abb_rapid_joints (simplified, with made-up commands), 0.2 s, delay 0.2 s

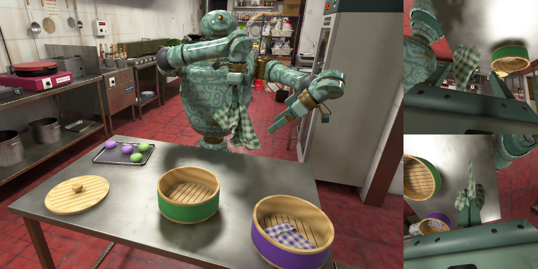R joints 113 -2 -81 69 145 -128 46, 496 56 285, -1 1 -100, -95 32 1, 3. L joints 92 32 -61 56 163 -134 -34, 574 190 241, -29 -61 -74, 91 -42 -1, 90. Torso joints 276. Base. Camera 1356 -50 554, -91 -2 -42, -2 100 1
T_ROB_R: MoveAbsJ [112.9,-1.6,-81.4,68.8,145.4,-127.5,46.3], v10, fine, tool0;
T_ROB_R: g_MoveTo 2.7;
T_ROB_L: MoveAbsJ [91.5,31.8,-60.9,55.9,163.2,-133.6,-33.6], v10, fine, tool0;
T_ROB_L: g_MoveTo 89.8;
Set_torso [275.9];
Set_base [0.0,0.0,0.0];

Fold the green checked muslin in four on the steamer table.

T_ROB_R: MoveAbsJ [112.7,-1.7,-81.0,68.3,145.4,-128.2,44.8], v10, fine, tool0;
T_ROB_R: g_MoveTo 4.2;
